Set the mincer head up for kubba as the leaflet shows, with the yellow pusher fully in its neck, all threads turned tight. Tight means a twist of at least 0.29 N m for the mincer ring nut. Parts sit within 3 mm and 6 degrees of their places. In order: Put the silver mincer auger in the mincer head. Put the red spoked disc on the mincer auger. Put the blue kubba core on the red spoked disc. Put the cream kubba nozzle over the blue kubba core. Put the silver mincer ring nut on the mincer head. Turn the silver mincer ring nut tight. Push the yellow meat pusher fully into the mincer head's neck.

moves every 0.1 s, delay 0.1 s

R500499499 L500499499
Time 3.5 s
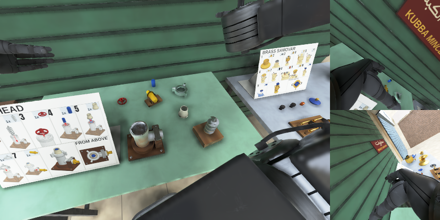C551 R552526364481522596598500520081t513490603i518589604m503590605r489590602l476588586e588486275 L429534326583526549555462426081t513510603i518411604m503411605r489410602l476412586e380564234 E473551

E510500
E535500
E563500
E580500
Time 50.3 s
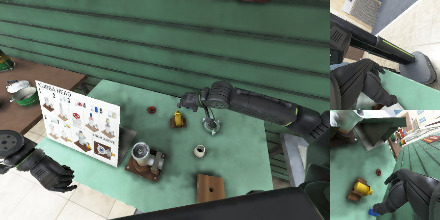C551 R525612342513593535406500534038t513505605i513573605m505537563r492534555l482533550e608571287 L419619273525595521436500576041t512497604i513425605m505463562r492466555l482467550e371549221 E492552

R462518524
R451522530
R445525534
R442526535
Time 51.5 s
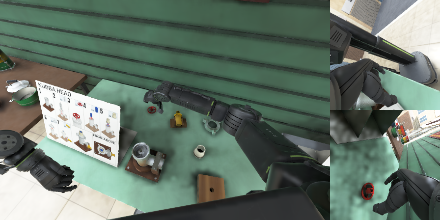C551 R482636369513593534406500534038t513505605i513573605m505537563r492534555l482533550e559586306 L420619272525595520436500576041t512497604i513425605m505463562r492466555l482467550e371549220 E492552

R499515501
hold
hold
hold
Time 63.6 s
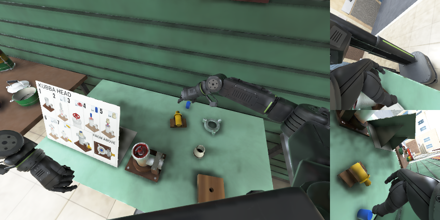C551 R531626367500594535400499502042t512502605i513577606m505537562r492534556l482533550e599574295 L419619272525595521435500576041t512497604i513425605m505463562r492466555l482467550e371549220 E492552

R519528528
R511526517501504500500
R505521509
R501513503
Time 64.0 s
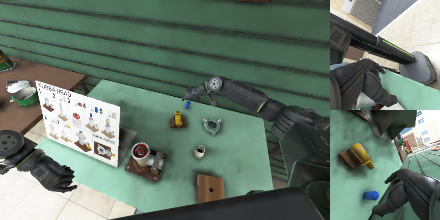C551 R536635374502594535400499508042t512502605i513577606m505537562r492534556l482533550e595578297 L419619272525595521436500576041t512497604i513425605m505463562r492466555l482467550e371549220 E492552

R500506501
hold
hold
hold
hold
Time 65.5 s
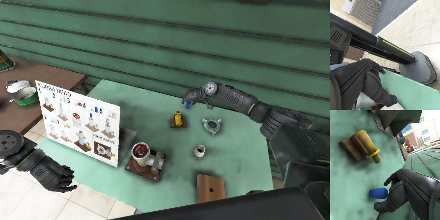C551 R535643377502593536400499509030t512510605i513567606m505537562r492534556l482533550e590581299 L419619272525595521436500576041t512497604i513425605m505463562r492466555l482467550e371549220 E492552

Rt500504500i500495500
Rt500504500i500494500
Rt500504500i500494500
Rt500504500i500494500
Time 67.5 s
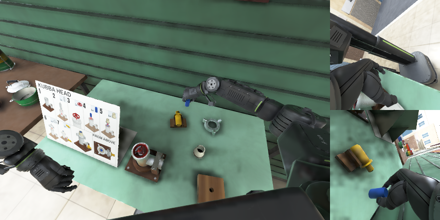C551 R530630370499593536400499501012t513521604i514552606m506537555r492534550l482533545e596575297 L419619272525595520436501576041t512497604i513425605m505463562r492466555l482467550e371549220 E492552

R465467446499481502500
R463470444499480502500e506491499
R463471444500479502500e503491501
R462472443500479502500i501485495m500501499r500501499l500501499
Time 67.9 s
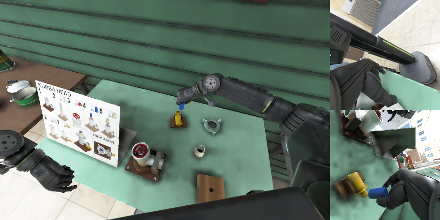C551 R519619354490593534402497480012t513521604i514552606m506537553r492535548l482534543e600572296 L419619272525595520436501576041t512497604i513425605m505463562r492466555l482467550e371549220 E492552

R462473443500480501500
R461474443500482501500
R461474443501483501500
R461475442501485500500
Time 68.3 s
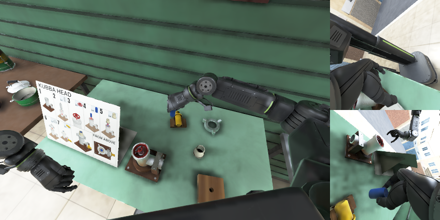C551 R506611336482593532408496460012t513521604i513552606m506538553r492535547l482535542e598571298 L420620272525595520436501576041t512497604i513425605m505463562r492466555l482467550e371549221 E492552

R461475442500486500500
R461475442500487499500
R461477442500488499500e470496521
R461479443500490499500
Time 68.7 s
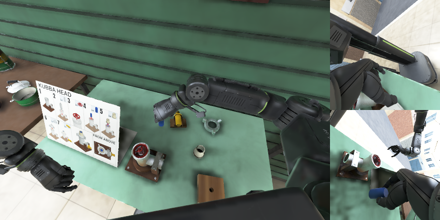C551 R493603318478593530416497447012t513521604i513552606m506538552r492535547l482535542e591570303 L420620272525595520436500576041t512497604i513425605m505463562r492466555l482467550e371549221 E492552

R462484443500491499500
R466491448500492499500
R472501457500493499500
R481510469
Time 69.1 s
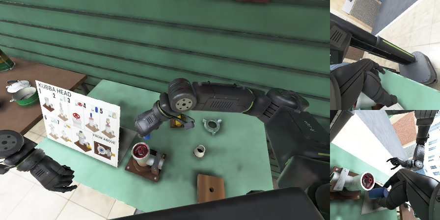C551 R481598301477593528421499438012t513521604i513552606m506538552r492535547l482535542e579570309 L420619272525595520436500576041t512497604i513425605m505463562r492466555l482467550e371549221 E492552

R490515482499497500500
R497514491
R500509496
hold
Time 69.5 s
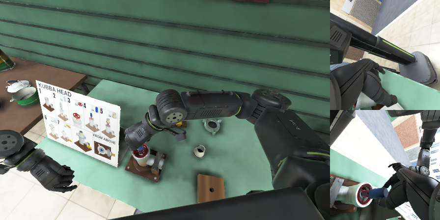C551 R477603295477593527423499436012t513521604i513552606m506538552r492535547l482535542e576573309 L420619272525595521435500576041t512497604i513425605m505463562r492466555l482467550e371549221 E492552

hold
hold
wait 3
R501500500
R502502501499500501500
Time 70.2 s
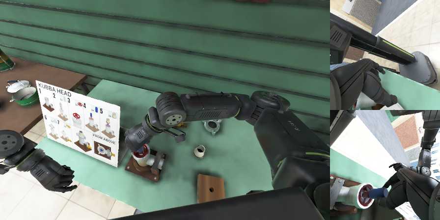C551 R477603295476593527423499436012t513521604i513552606m506538552r492535547l482535542e576573309 L420619272525595521436500576041t512497604i513425605m505463562r492466555l482467550e371549221 E492552

R502504501
R502505501
R502505500499500500500
R501506499
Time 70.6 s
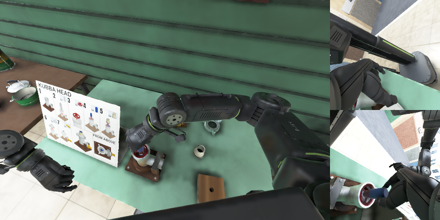C551 R477605295476594526423498436012t513521604i513552606m506538552r492535547l482535542e577574309 L420619272525595521436500576041t512497604i513425605m505463562r492466555l482467550e371549220 E492552

R501506499
R501506499
R501506499
R502506499
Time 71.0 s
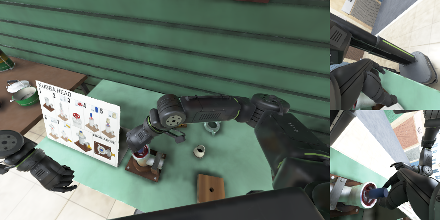C551 R477607295476594525423497436012t513521604i513552606m506538552r492535547l482535542e577575308 L420619272525595521436500576041t512497604i513425605m505463562r492466555l482467550e371549220 E492552

R502506499
R501506499
R501505499
hold
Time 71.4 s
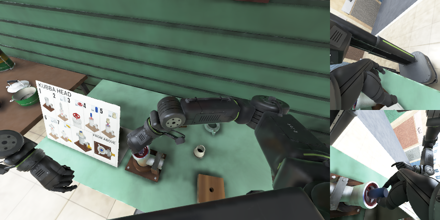C551 R477609295476594525423498436012t513521604i513552606m506538552r492535547l482535542e577577308 L420619272525595521436500576041t512497604i513425605m505463562r492466555l482467550e371549221 E492552

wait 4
Rt501507499i501492498
Rt501500500i500499500
Rt500499500i500501500
Rt500498500i500501500
Rt500498500i500502500
Rt500497500i500502500
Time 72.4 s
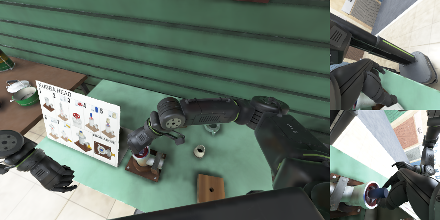C551 R477609295476594525423498436016t512518604i513555606m506538552r492535547l482535542e577577307 L420619273525595521436501576041t512497604i513425605m505463562r492466555l482467550e371549221 E492552

Rt500493500i500511499m500499504r500499502l500499503
Rt500488500i500515499m500499503r500499505
Rt500484500i500518499m500500505l500498505
Rt500482500i500517500m500500505l500499502
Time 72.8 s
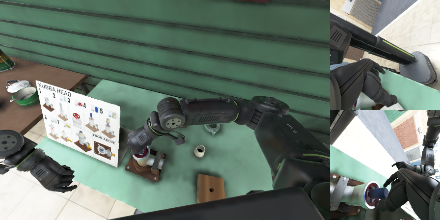C551 R477610295476594525423498436034t512507605i513570605m506537556r492534551l482534546e577577307 L420619272525595521436500576041t512497604i513425605m505463562r492466555l482467550e371549221 E492552

Rt500486500i500514500m500500505r500500502l500500501
Rt500494500m500499504l500500501
Rr500500502l500500502
Rr500500502l501499503
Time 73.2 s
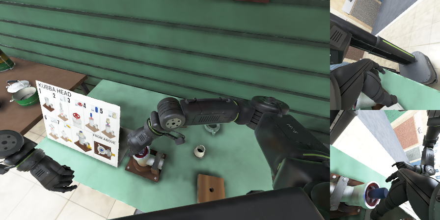C551 R477610295476594525423498436053t512494605i512584605m506536562r492534554l482533549e577577307 L420619272525595521436500576041t512497604i513425605m505463562r492466555l482467550e371549221 E492552

R501499499
hold
R501493499
R501483499
R508473502
R519467506499499500500
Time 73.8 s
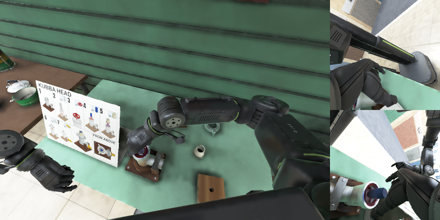C551 R477607295476594525423498436053t512495605i512584605m506536562r492534555l482532550e577575308 L420619272525595521436501576041t512497604i513425605m505463562r492466555l482467550e371549221 E492552

R535472511498497500500
R549482516496496500500
R559496519495495499500
R563508521494495498500
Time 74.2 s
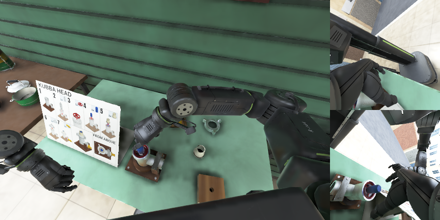C551 R488599299475594522425496434053t512495605i512584605m506536562r492534555l482532550e590569304 L420619272525595521436501576041t512497604i513425605m505463562r492466555l482467550e371549221 E492552

R564520518495496497500
R562529512497498497500e546495463
R561536506499500497500
R560537500500502497500
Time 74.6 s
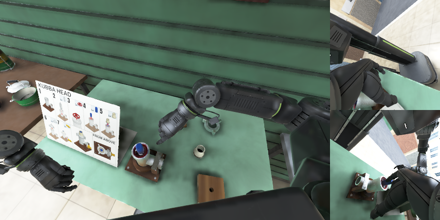C551 R508605304477596517428494431053t512495605i512584605m506536562r492534555l482532550e605568292 L419619272525595521436501576041t512497604i513425605m505463562r492466555l482467550e371549220 E492552

R561537497501503498500
R561537496502503498500
R559538496503503498500
R554539496503503498500
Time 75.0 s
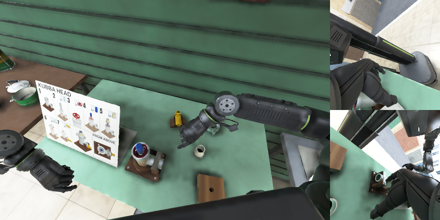C551 R527617304479596518426496433053t512495605i512584605m506536562r492534555l482532550e617565277 L419619273525595521435500576041t512497604i513425605m505463562r492466555l482467550e371549221 E492552

R545539497503503499500
R532538499
R520534500502501499500
R510528501
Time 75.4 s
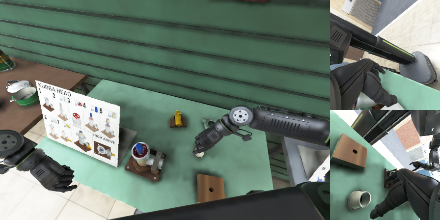C551 R540630304480596522424499435053t512495605i512584605m506536562r492534555l482532550e621563270 L419619273525595521436500576041t512497604i513425605m505463562r492466555l482467550e370549221 E492552

R504519500
R501510500
hold
R500501499
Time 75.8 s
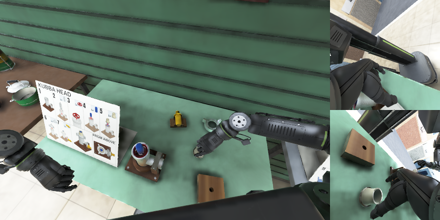C551 R542636304481596522424500435053t512495605i512584605m506536562r492534555l482532550e620565270 L419619273525595521436500576041t512497604i513425605m505463562r492466555l482467550e371549221 E492552

hold
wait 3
R499508501t500504500i500495500
R498516503
R497520503i500495500
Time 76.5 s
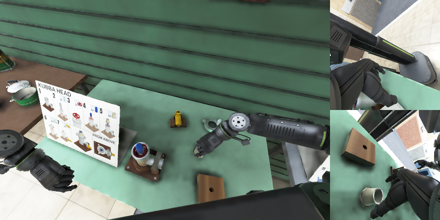C551 R542637304481596522424500435049t512497605i513580605m506536562r492534555l482532550e620566271 L419619273525595521436500576041t512497604i513425605m505463562r492466555l482467550e371549221 E492552

R498518503t500503500i500495500
R499511501t500503500i500495500
R500506500t500503500i500495500
Rt500503500i500495500
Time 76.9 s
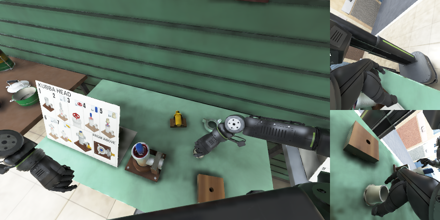C551 R541642305481596522424500435042t512501605i513574605m506536562r492534555l482532550e618569272 L419619273525595520436500576041t512497604i513425605m505463562r492466555l482467550e371549221 E492552

Rt500503500i500495500
Rt500503500i500495500
Rt500503500i500495500
Ri500495500
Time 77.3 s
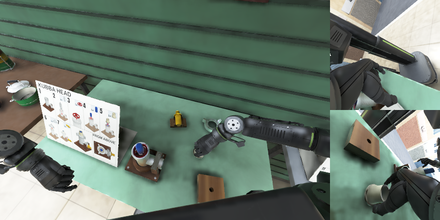C551 R541643305481596522424500435035t512504605i513568605m506536562r492534555l482532550e618569272 L419619273525595521436500576041t512497604i513425605m505463562r492466555l482467550e371549221 E492552

Rt500503500i500495500
Ri500495500
Rt500503500i500495500
Rt500503500i500495500
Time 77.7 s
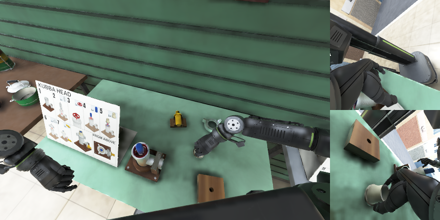C551 R541643305481596522424500435029t512507605i513562605m506536562r492534555l482532550e618569272 L419619273525595521436500576041t512497604i513425605m505463562r492466555l482467550e371549221 E492552

Rt500504500i500495500
Rt500504500i500495500
Rt500500499i500498500
Rt501505499i501494498
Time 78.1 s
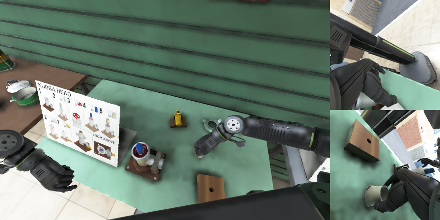C551 R541643305481596522424500435025t512510605i512558606m506536562r492534555l482532550e618569272 L419619273525595521436500576041t512497604i513425605m505463562r492466555l482467550e371549221 E492552

Rt501511499i502489497m500500498r500500498l500500498
Rt501515498i502487496m500500497
Rr500500498l501500498
Rt500515498i501486496m500500497r500500498l501500498
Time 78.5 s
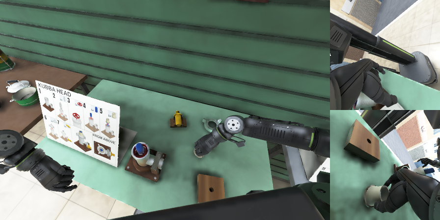C551 R541643305481596522424500435024t513511604i513557605m506536560r492534553l482532548e618569272 L419619273525595521436500576041t512497604i513425605m505463562r492466555l482467550e371549221 E492552

Rm500500497r500500498
R499493499r499500498l500500498
R498481499m500500497r499500498l500500498
R492468499499499500500e502487504
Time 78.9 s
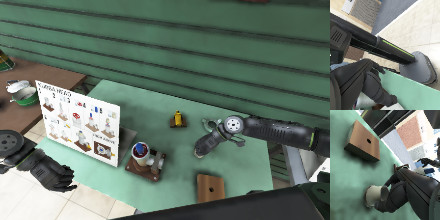C551 R541642305481596522424500435023t512511604i512557605m506536557r492534551l483532546e619568272 L419619273525595520436500576041t512497604i513425605m505463562r492466555l482467550e371549221 E492552

R481456499498498500500m500500498r500500498l500501498
R468451498497496499500
R458450497497495499500m500501499r500501498
R452450497497495499500
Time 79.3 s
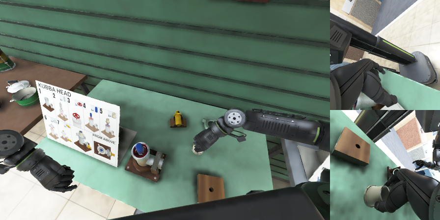C551 R534629305481596520425499433023t512511604i512557605m506536554r492534549l482533544e617566277 L419619273525595521436500576041t512497604i513425605m505463562r492466555l482467550e370549221 E492552

R450450497496495500500
R450450496496495500500
R452449496
R452450494498498501500
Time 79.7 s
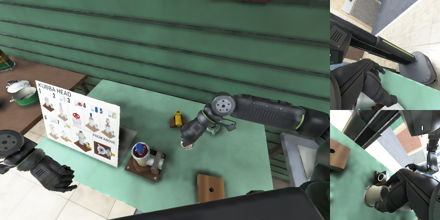C551 R518613304481597515429497430024t512511604i512557605m506537554r492535548l482533544e608568289 L419619273525595520436500576041t512497604i513425605m505463562r492466555l482467550e371549221 E492552

R450451492500500502500
R447455488501502502500e459491538
R444460485502504502500e454489538
R441468482503505501500
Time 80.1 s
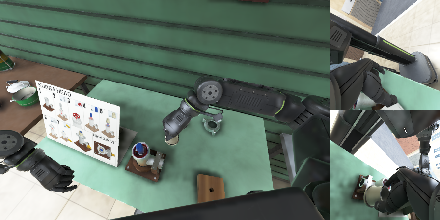C551 R502597302480597515429496430024t512511604i512557605m506537554r492535548l482533544e595566302 L419619272525595520436500576041t512497604i513425605m505463562r492466555l482467550e371549221 E492552

R438476480504506501500
R443490480505506501500
R452508483504505501500
R467524487503503501500
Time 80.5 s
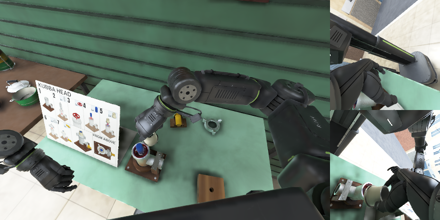C551 R483591297481596520425499434024t512511604i512557605m506537554r492535548l482533544e577564312 L420619272525595520436500576041t512497604i513425605m505463562r492466555l482467550e371549220 E492552

R483533492
R494534496
R500529498
R501520499
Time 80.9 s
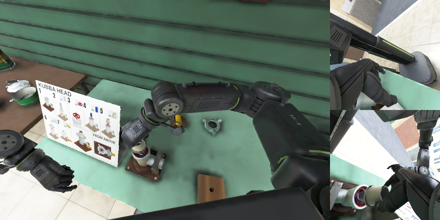C551 R476600294481596522424500435024t512511604i512557605m506537554r492535548l482533544e573569312 L420619272525595521435500576041t512497604i513425605m505463562r492466555l482467550e371549220 E492552

R501511499
hold
hold
hold
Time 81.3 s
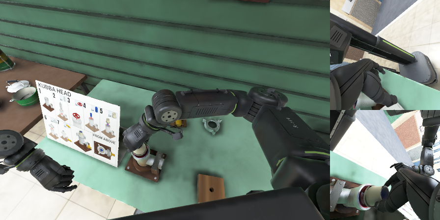C551 R476604294481596522424500435024t512511604i512557605m506537554r492535548l482533544e573571311 L420619272525595521436501576041t512497604i513425605m505463562r492466555l482467550e371549220 E492552

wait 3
R502500499
R502502499499500500500
R503504499
R502505499
